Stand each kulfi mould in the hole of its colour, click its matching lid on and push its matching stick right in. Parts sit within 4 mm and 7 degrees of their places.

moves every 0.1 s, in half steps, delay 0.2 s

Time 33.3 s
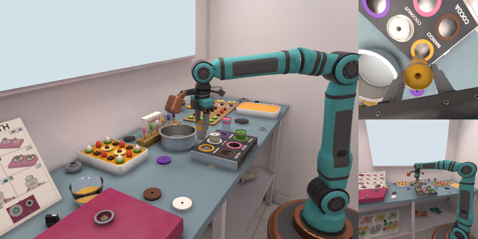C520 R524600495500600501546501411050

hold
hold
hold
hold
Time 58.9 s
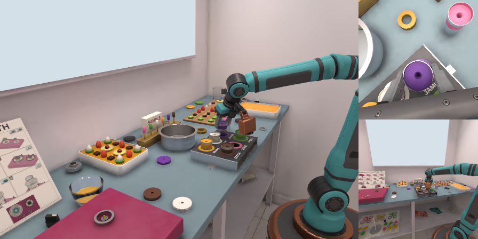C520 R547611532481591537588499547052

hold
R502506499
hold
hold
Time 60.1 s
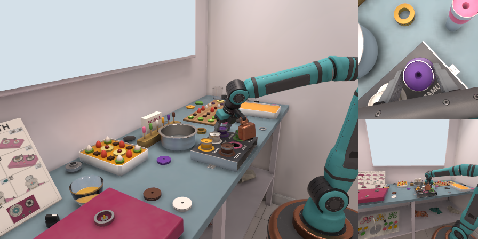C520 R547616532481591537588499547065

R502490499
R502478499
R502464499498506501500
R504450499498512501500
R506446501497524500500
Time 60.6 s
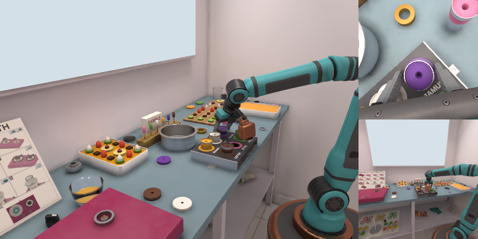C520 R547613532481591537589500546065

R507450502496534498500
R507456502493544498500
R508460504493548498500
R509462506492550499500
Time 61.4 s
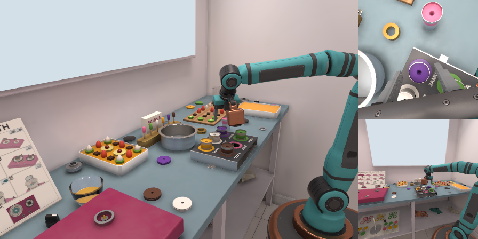C520 R549600533499594535600500504065

R513474520493550500500
R513478525494548502517
R513484528492548503500
R514488529492550503500
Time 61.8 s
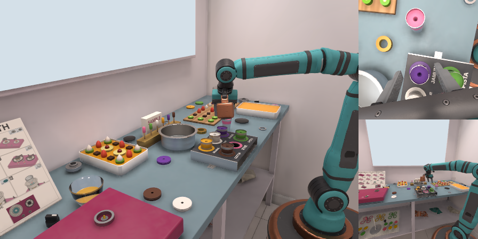C520 R551596537508595529596500472077

R515492531492550503500
R515496531492550503500
R514498529494550505500
R514502529494550505500
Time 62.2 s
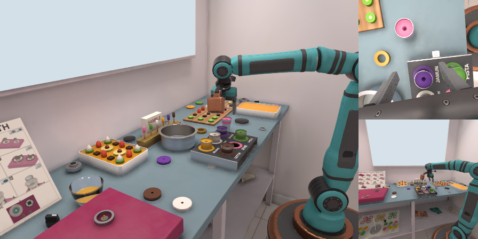C520 R553595541513596523586500450082

R514504529494548505500
R513508530495548506500
R513508530495550506500
R511508529495550506500
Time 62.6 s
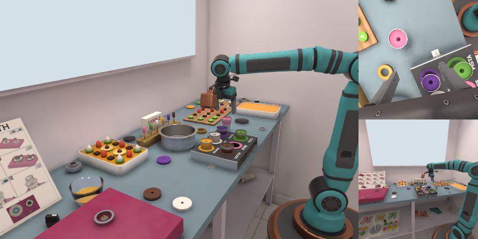C520 R555596547516598514567500425082

R513508530495550506500
R511510529498548507500
R511510529498548507500
R511510529499548508500
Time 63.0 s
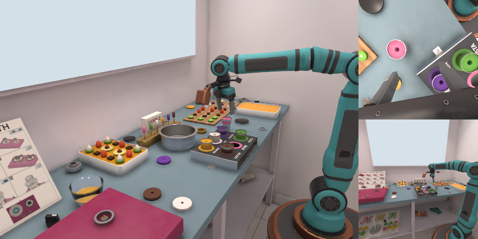C520 R556598551515599508546500411082

R510510530499550508500
R510510530499550508500
R510510530499550508500
R510512530499550508500
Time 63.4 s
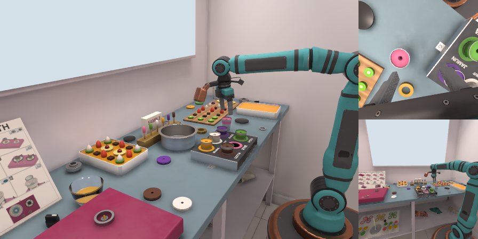C520 R558600556513599503520500402082

R510512530500548510500
R510514530502548509500
R509514528502548509500
R507516527502550509500
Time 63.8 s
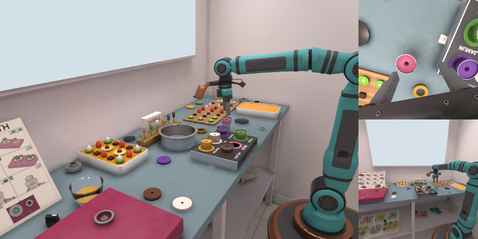C520 R559602561508600499492500400082

R507520527503550508500
R507522522503548508500
R506522518503544508500
R504520512502538506500
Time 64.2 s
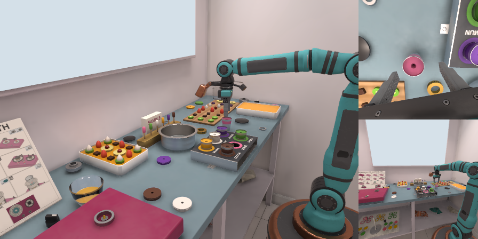C520 R560606566503600499461500408082

R503516508504528505500
R502512503502518503500
hold
hold
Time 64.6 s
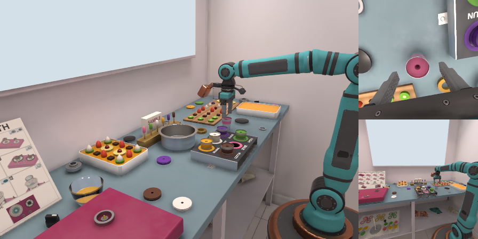C520 R560609567500600500448500415082

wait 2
R500504500
R500514500
R500530500
R502542499
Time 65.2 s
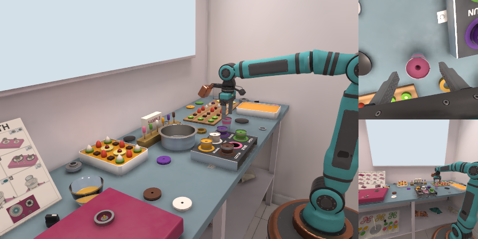C520 R560609567500600500447500415082

R503540500
R503532500
hold
R502508499
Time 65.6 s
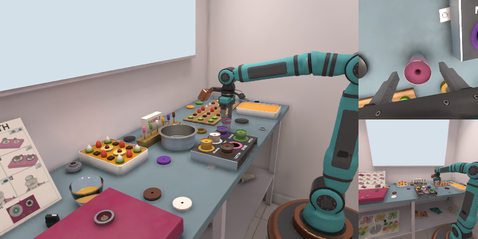C520 R560616567500600500447500415082

hold
R502498499500500500460
R502498499500500500460
R502498499500500500460
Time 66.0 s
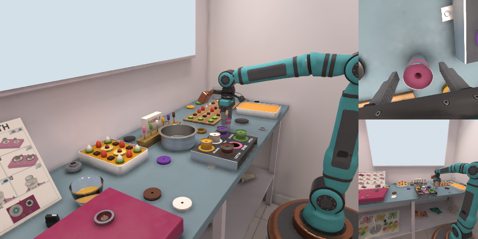C520 R560618567500600500447500415068

R502498499500500500460
R502498499500500500490
R502498499500500500490
R502498499500500500490
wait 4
R502486499
R502472499
R502442493
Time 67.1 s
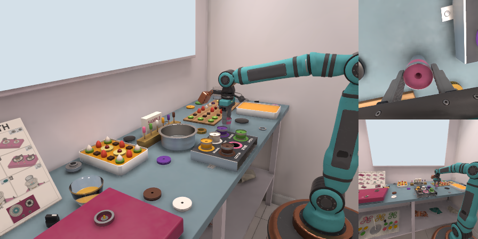C520 R560617567500600500447500415052

R503418483
R500400460
R500394436
R498404410
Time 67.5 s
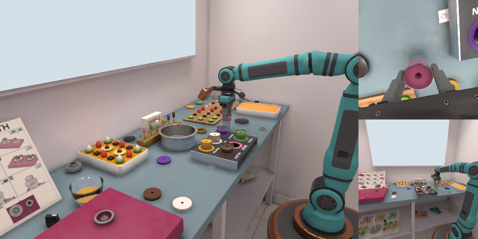C520 R560609566500600500447500415052

R498420392
R497438378
R497454371
R497466365
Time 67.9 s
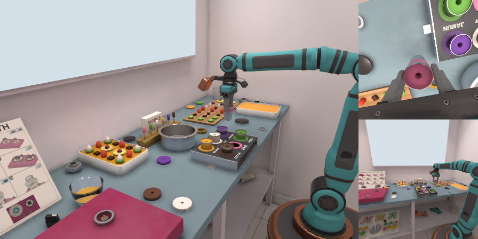C520 R559593549500600500447500415052

R498474362
R497484361
R497494361
R496510364
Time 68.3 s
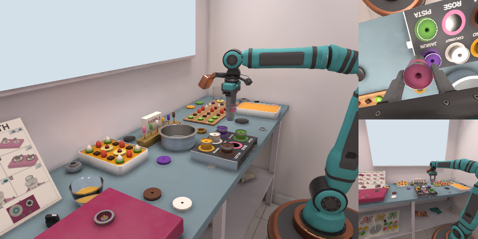C520 R558589530500600501447501415052

R498528370
R499550391
R498566417
R499564448
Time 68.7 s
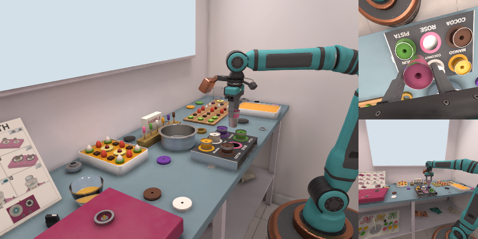C520 R557591509500600501447501415052

R500552473
R502530489
hold
R503502498
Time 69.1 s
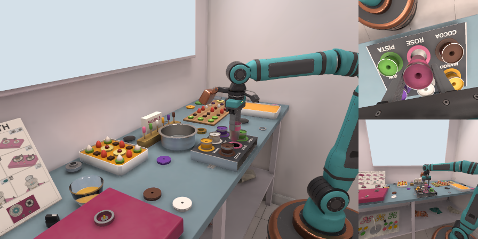C520 R556602500500600500447500415052

hold
hold
hold
R503504500
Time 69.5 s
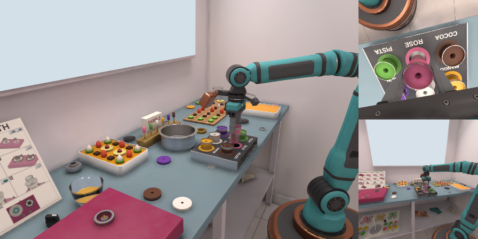C520 R557603500500600500447500415052

R503514500
R503532500
R502548499
R502554499
R502554499
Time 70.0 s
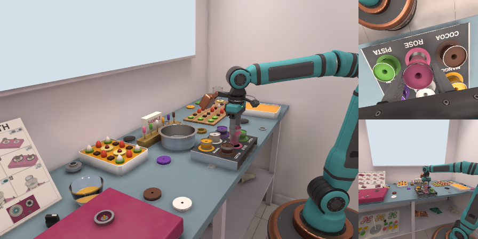C520 R557606500500600500447500415052

R503542500
R503530500
R503516500
hold
